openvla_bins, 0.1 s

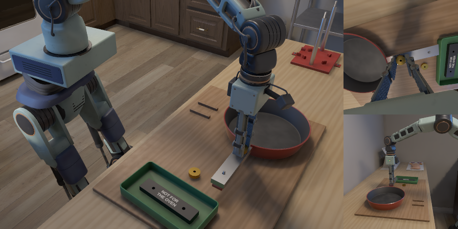R 171 71 818, -1 80 60, -56 49 -67, 28. Camera 642, 1 -80 -60

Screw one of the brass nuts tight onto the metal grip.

128 127 128 128 131 130 74
